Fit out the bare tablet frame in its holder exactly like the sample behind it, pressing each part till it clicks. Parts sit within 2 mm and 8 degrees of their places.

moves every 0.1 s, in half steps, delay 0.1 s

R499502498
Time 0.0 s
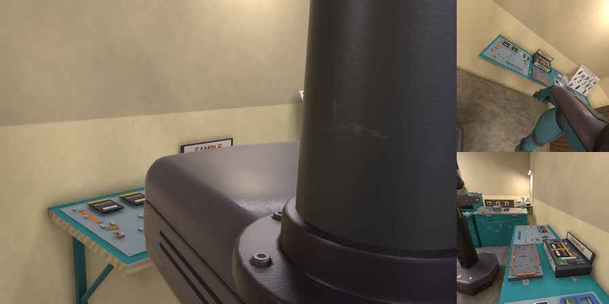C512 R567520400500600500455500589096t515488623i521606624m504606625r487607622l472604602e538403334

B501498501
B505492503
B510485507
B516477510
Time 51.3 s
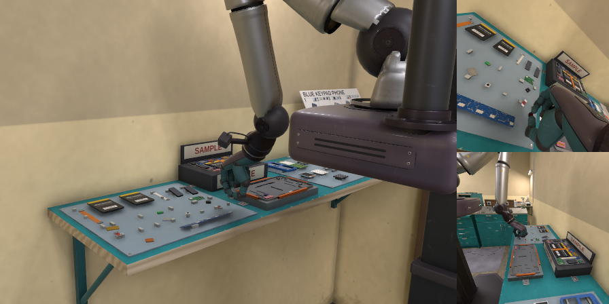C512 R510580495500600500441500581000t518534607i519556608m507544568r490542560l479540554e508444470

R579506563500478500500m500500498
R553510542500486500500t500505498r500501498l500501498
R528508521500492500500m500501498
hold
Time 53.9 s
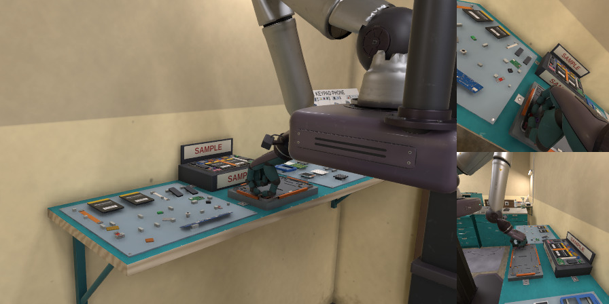C512 R524583506499600500432500573005t517532607i518558608m507544568r490541560l479540555e518449484

Rm500500503
R500498498i500502500
Rr500499501l500499501
Rr500499501
R502496500m500500502r500500502l500500501
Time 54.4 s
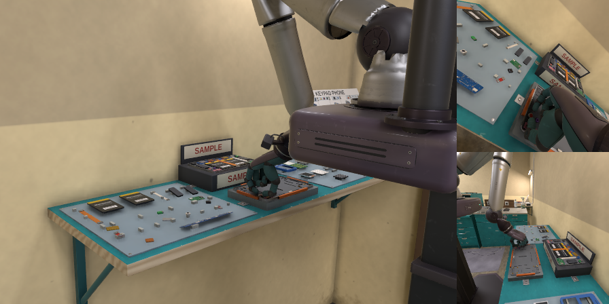C512 R523583506500600500432500573007t517532607i518562608m507544570r491541563l479539557e518449484

R502494500m499499503r500500502l500500502
R502488500
R502482499m500500502r500500502
R502476499l500500501
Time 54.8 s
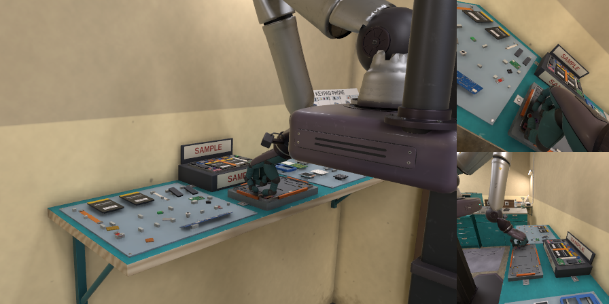C512 R523582506500600500432500573006t517531607i518562608m506543573r491541565l478539559e518448484

R502480499
hold
hold
hold
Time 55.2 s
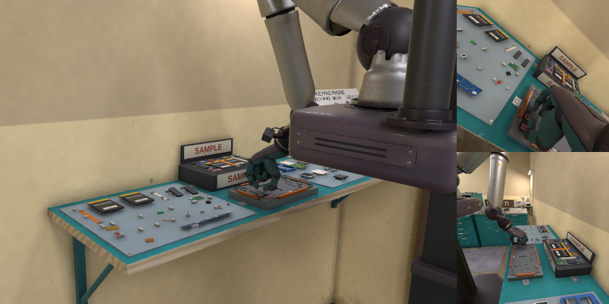C512 R524579506500600500432500573007t517531607i518562608m507544574r491541566l478539559e519444482

R500500498t500505500i500495500
R500502498
R501508496i500495500
R501510496i501494500
R501510496t500501500i501495500
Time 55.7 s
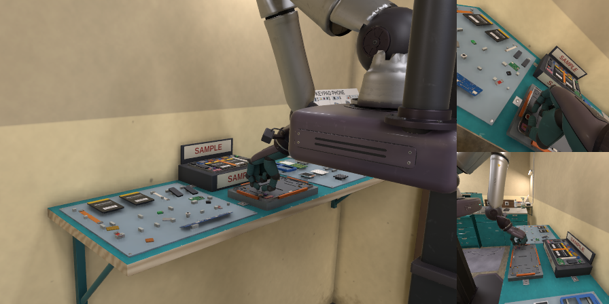C512 R524580506500600500432500573000t517536607i518557608m507544574r491541566l478539559e519445483

R500508498i501494499
Rt501501498i501496498
Rt502511493i502488492m500500498r500500498l501500498
Rt503522485i504481484m500500497r499500497
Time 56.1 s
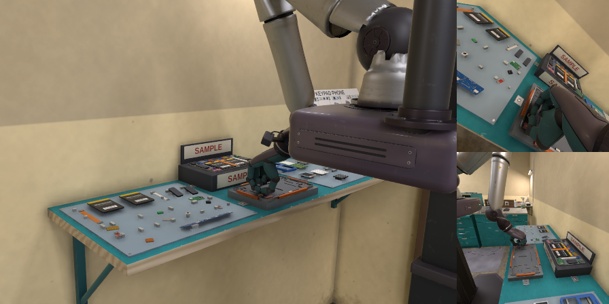C512 R523581506500600500432500573000t518538605i520550606m507544574r491541565l478539559e518447483

Rt504527480i505477479m500500497l501500497
Rt504524483i505480483m500500497r500500497l501501497
Rt503519487i504483487m500500497r500500497
R502502499500500498500t502516489i503487489m500500497l500500498
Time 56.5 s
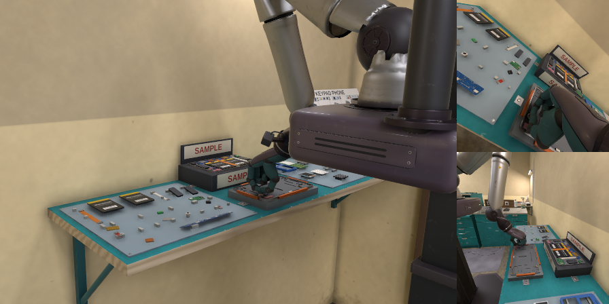C512 R523581506500600500432500573000t518540606i520549607m507544570r490541561l479540555e518447483

R502508499t502511492i503491493m500500497r500500497l500500498
R502516499t501506495i502495496m500500497l500500498
R502520499t500501498i501500499m500500497r500501497l500501498
R502524499t500499499i500502500m500500497r500501497l500501498
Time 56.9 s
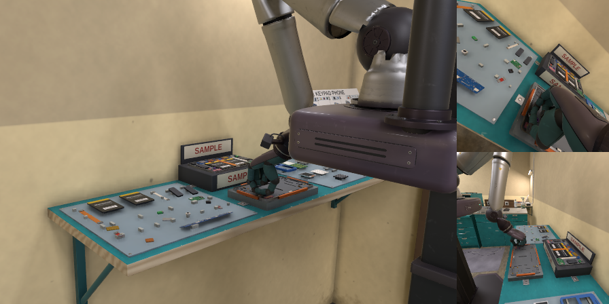C512 R523583506500600500432500573000t518539605i520550606m507544566r490541559l479540553e517449484

R503528497t501505498i501497499m500501498r500501499
R503532497t503516491i503487492m500500501l500500501
Rt505525484i505479485m500500501l500500501
R503520497t505527483i505478484m499500500r499501500l500501500
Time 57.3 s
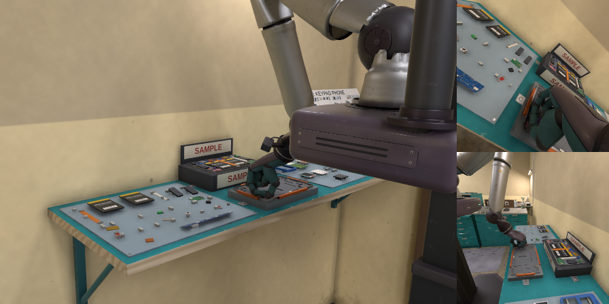C512 R523584506499600501432499573000t518539602i520550603m507544565r490542557l478541552e517450484

R505504497m500501498r499501499l500501499
R504496499
R503496503t505526481i506477482r500501499l500500499
R505486505i506477480
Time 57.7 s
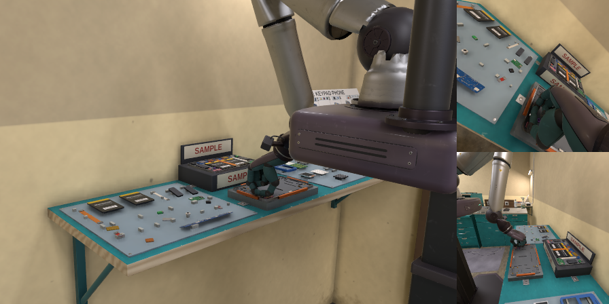C512 R523583506500600500431500573000t517541605i520550606m507545563r490543557l478542552e517449484

R505466503t505527479i506476479
R504458501t505527478i506476478r500500499
R503468497t505526479i506477479
Rt504520484i504481484l501500500
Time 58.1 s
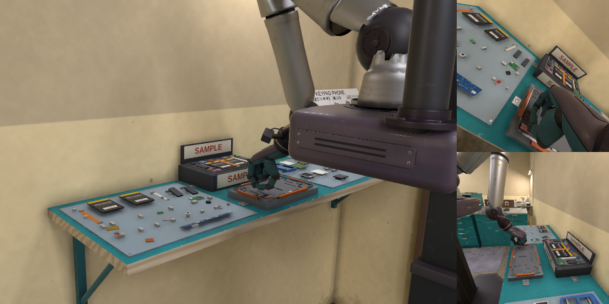C512 R524578506500600500432500573000t517542606i519551607m507545563r490543556l478542551e520443482

Rt504520485i504481485m500500501r500500501
Rl501500501
Rt504520485i504482485m500500499r500501500l501500500
Rt503517487i504485487m500500497r500501498l500501498
Rt503514489i504487489
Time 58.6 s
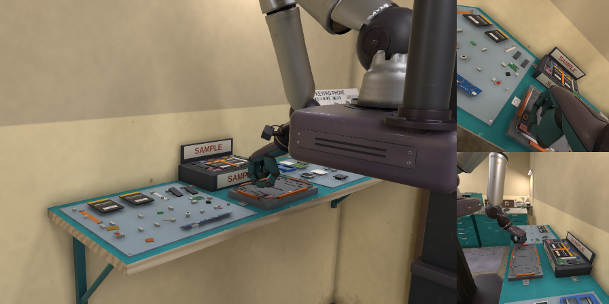C512 R524578506500600500432500573000t517541606i520550607m507545563r490544556l478542551e520443481

Rt502512490i503489491m500501497r500501498
R495498497t502510491i503491492m500500499r500500499
R484494490t501502496i501500497m500499504r500500503l501498503e486494482
R463492476t500492501i499511501m499498511r500497509l501497507e471490466
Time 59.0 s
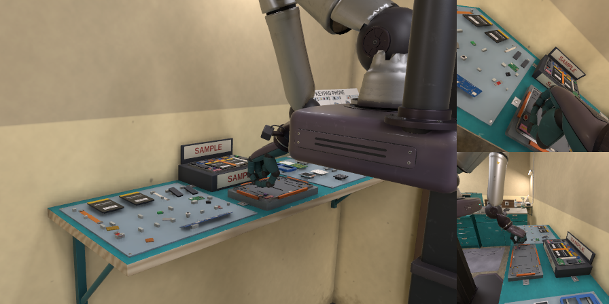C512 R523578506500600500432500573000t517541604i520551606m507545561r490544555l478542550e519442480

R434494457t500487503i499515503m499499512r500497510e454490445
R407498442500502500500t500488503e440492427
R388502429t500494500i499506501m500500505r500499503l500500502e429494410
R378504420t500499499r500500502l500500502e428496398
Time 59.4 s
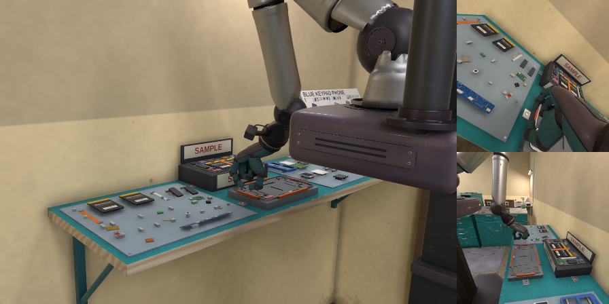C512 R509577497500600500432500573011t517529606i518565608m506544573r490541565l479540557e510441470

R374506417500502502500t500501500i500499500e432500391
R378506420r500500501l500500502e441502389
R388508427500502502500t500501500i500498500
R410508441500502500500t500501500
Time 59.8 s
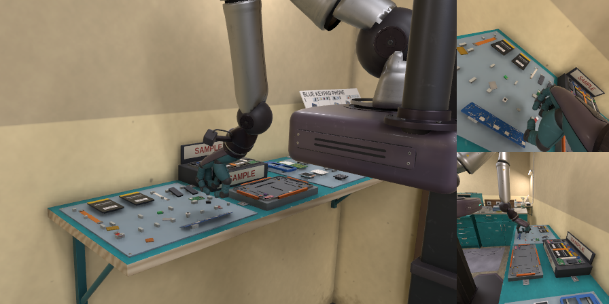C512 R488578484500600500433500574009t517530606i518564608m506543574r490540566l478540559e500441451

R436512458t500501500
R463510474t500501500
R482506487t500501500
hold
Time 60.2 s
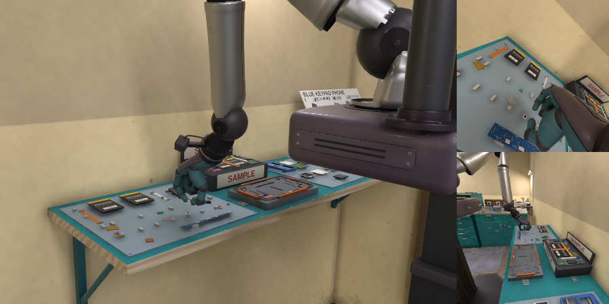C512 R479580478500600500433500575008t517531606i518563608m506543574r490540566l478540559e496442443

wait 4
Rt500501500
hold
hold
R503512503500498502500
R505524503
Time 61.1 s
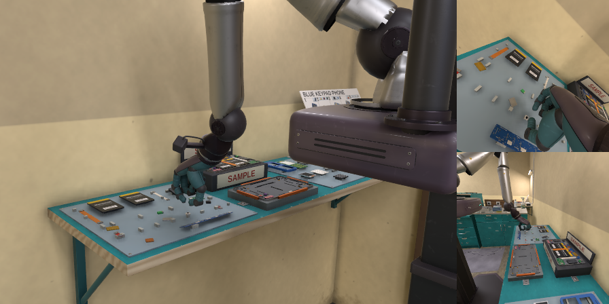C512 R479580478500600500433500574007t517532606i518563608m506543574r490540566l478540559e495443443

R505532503
R504528501500498500500
R502520500
R502514500
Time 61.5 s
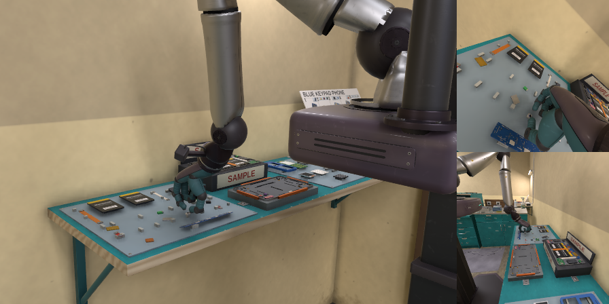C512 R479586479500600500432500574007t517532606i518563608m506543574r490540566l478540559e493448445

hold
hold
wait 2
Rt500504500i500495500
hold
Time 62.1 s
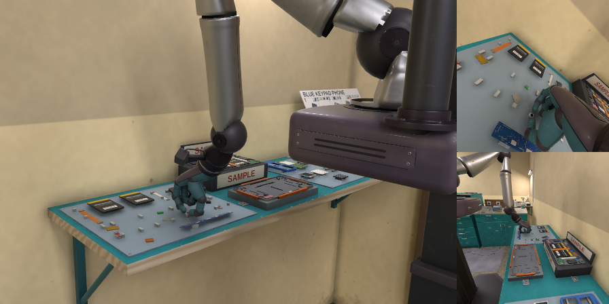C512 R479587479500600500432500574006t517532606i518563608m506543574r490540566l478540559e493449446

Ri500495500
Rt500502500i500495500
Ri500495500
Rt500497500i501495500
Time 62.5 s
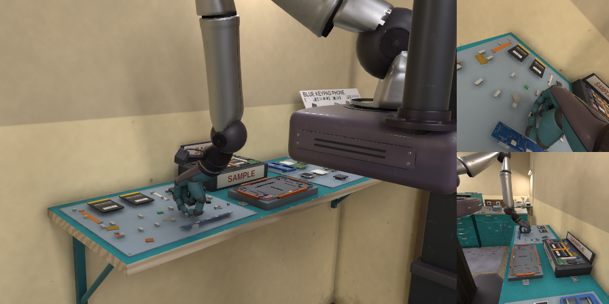C512 R479587479500600500432500574000t517536606i518558608m506543574r490540566l478540559e493449446

Rt500498500i500499499
Rt501502498i501497497m500500498r500500498l501500499
Rm500500497r500500497l501500497
Rt501504498i501496498m500500497
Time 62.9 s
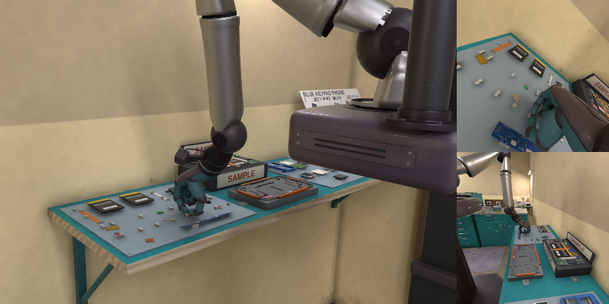C512 R479587479500600500432500574000t517534606i519554608m506543574r490540566l478540559e493449446

R502496499m500500497r500500497
R502492499m500500497r500500497l500500498
R504486499m500500497l500500498
R504480501t500504498m500500497r500500497l500500498
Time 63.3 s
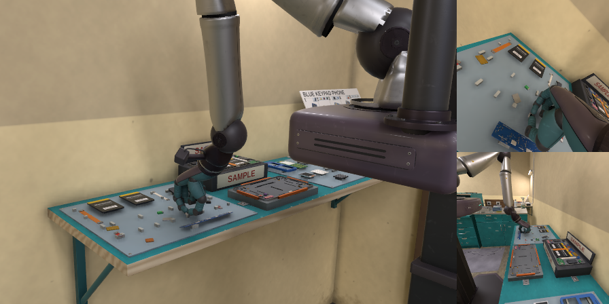C512 R479586479500600500432500574000t518535606i519554608m506543570r490540562l479540556e493448445

R504476501m500500497l500501498
R502472500
R502476500m500501498r500501498l500501498
hold
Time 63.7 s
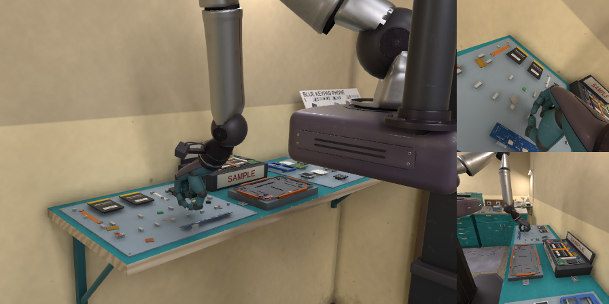C512 R479582479500600500432500574000t518535606i519554608m506543566r490540559l479541553e495444445

hold
Rm500500499r499501499
hold
hold
R514492512
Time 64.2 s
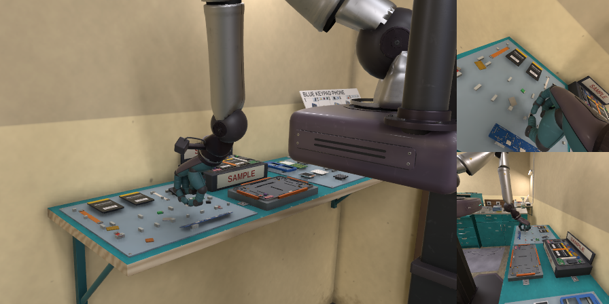C512 R479581479500600500432500574000t518535606i519554608m506544565r490542557l478541552e496443444

R526488527
R549486553500498500500
R568488576
R587490598
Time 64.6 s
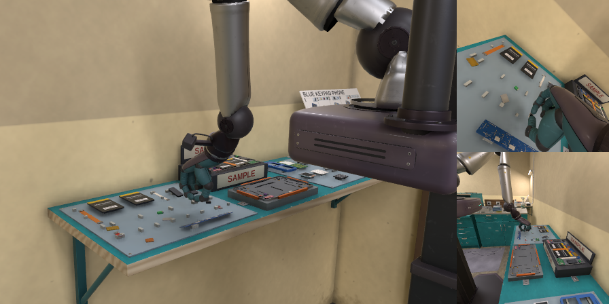C512 R485579486500600500432500573000t518535606i519554608m506544565r490542557l478541552e500441453

R598492611500498500500e566498615
R603496618e577500616
R605498619500498500500e586504612
R607500619500498500500e593506605
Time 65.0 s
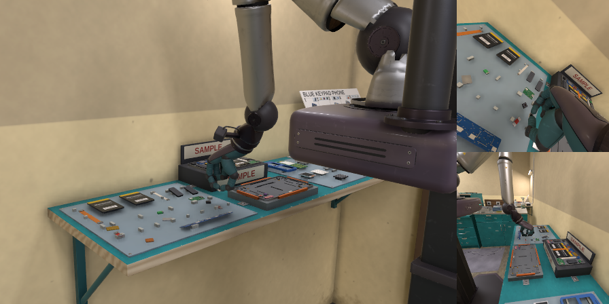C512 R501578506500600500431500572000t518535606i519554608m506544565r490542557l478541552e512441473

R608498621500496500500e600508597
R609500619e602510587
R607500619e603514577
R605502619500498500500e601518568
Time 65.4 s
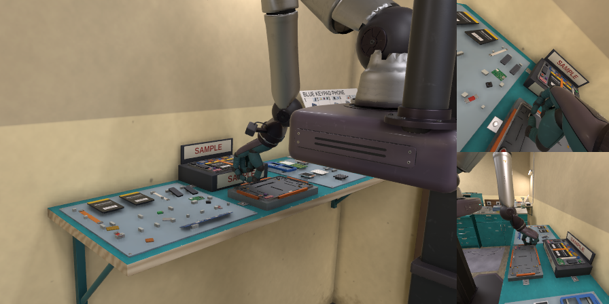C512 R519579526500600500430500571000t518535606i519554608m506544565r490542557l478541552e529443488

R603502618e594524560
R597504608500496500500e582530551
R584506595
R563512569
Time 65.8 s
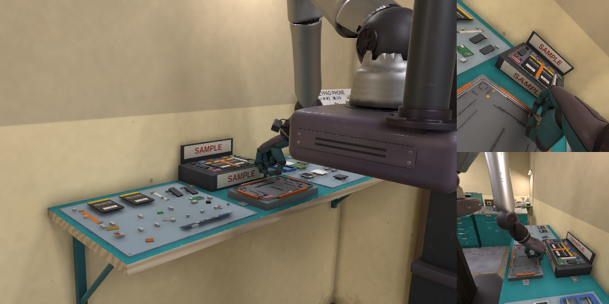C512 R535580545500600499429500570000t518535606i519554608m506544565r490542557l478541552e544447497

R542512545
R521510522
hold
hold
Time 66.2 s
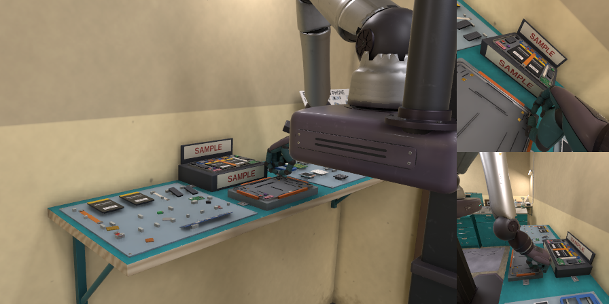C512 R541581551500600499428500570000t518535606i519554608m506544565r490542557l478541552e547450500

hold
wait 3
R499498496
hold
hold
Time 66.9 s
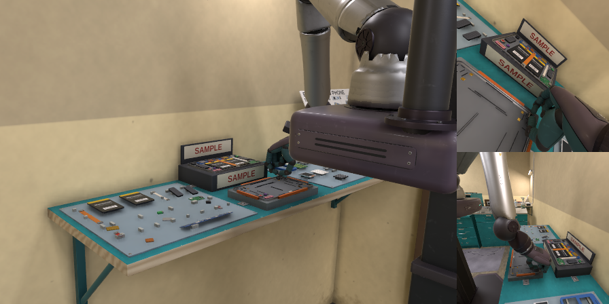C512 R541581551500600499428500570000t518535606i519554608m506544565r490542557l478541552e547450500

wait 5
R500502498502500500500
R500506498502498500500
R500508498
R500508498
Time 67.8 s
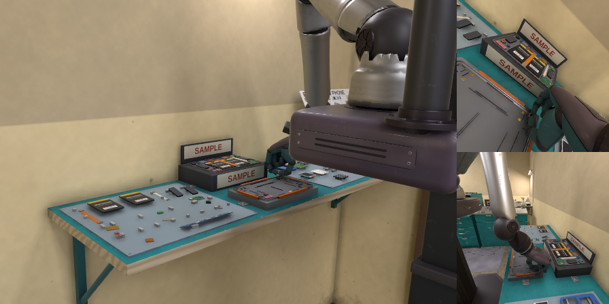C512 R540582551500600500428500569000t518535606i519554608m506544565r490542557l478541552e547451501

hold
R500502498
hold
hold
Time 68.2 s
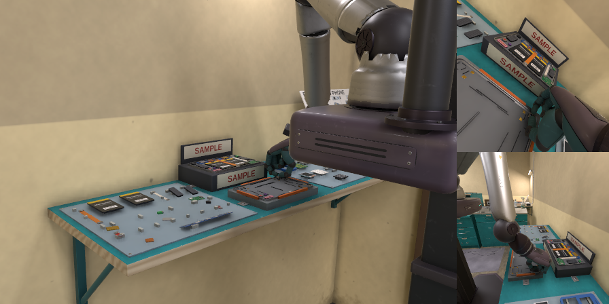C512 R540583551500600500428500569000t518535606i519554608m506544565r490542557l478541552e547452501

Rt500502499i500498499
Rt500501500i500500501
R500498498t500498500i500502500
Rt500496500i500504500
hold
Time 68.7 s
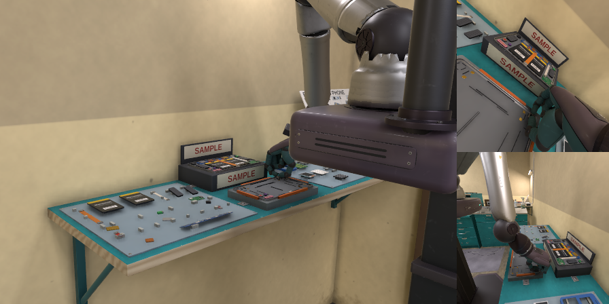C512 R540583551500600500428500569001t518534606i519555608m506544565r490542557l478541552e547452501

Rt500499500i499505500m500500502r500500501l500500501
Rt500501500m500499505r500498503
Rm500500506l501497503
Rm500500506r500499506l501497504
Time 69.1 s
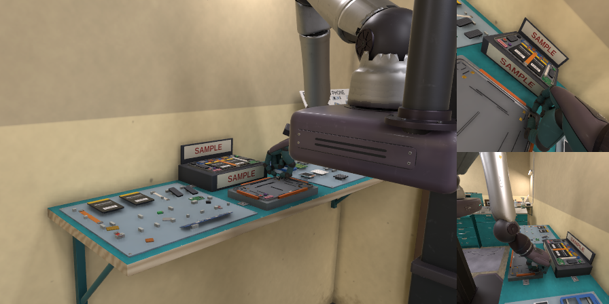C512 R540583551500600500428500569005t518532606i518560608m506544568r490540559l478541553e547452501

Rm500500504
R500494498m500500502
R500490498m500500502r500500502l500500502
R500484498r500500502
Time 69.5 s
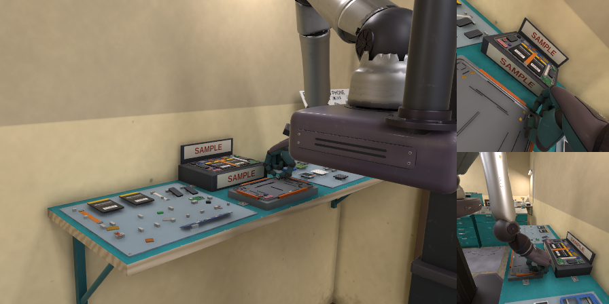C512 R540583551500600500428500569005t518533606i518561608m506544573r490540564l479538557e547451501

R500476498
R500476498l501501501
hold
Rl500501501
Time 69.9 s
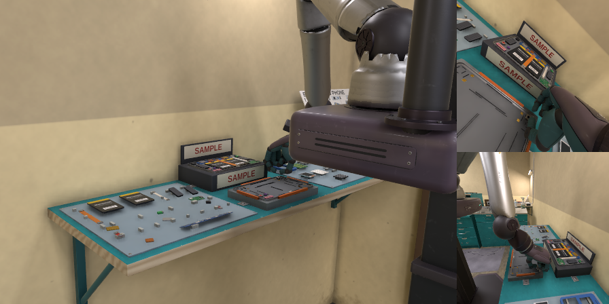C512 R540579551500600500428500569005t518533606i518561608m506544574r490540566l479538559e547448499

hold
hold
R500496498500492500500t500499500i500501500
R500496498500484500500
R500496498500466500500
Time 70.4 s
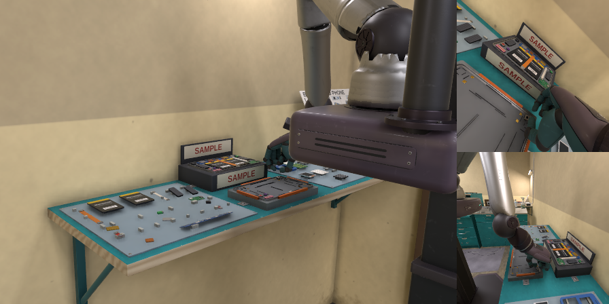C512 R540579551500600500426500568005t518532606i518561608m506544574r490540566l478539559e548448499

R500498498500452500500
R500500498500436500500
R499500498500428500500
R501502496500424500500
